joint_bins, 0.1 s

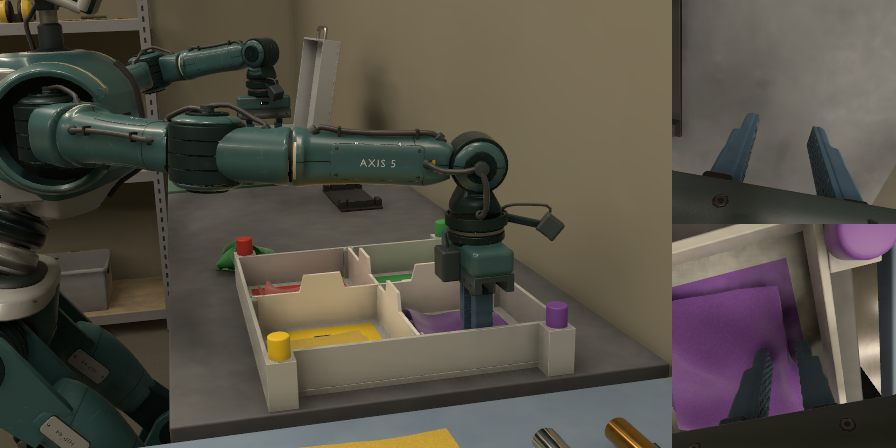R joints 89 53 -94 42 94 -86 -12, 543 -542 29, 1 1 -100, 1 -100 -1, 22. L joints 105 73 -94 114 98 -98 -48, 392 339 119, -1 0 -100, -100 -1 1, 44. Torso joints 306. Base. Camera 232 -1376 401, 17 95 -25, 98 -19 -4

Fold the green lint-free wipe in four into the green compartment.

131 128 129 129 127 125 128 52 128 128 128 128 128 128 128 102 128 128 128 128
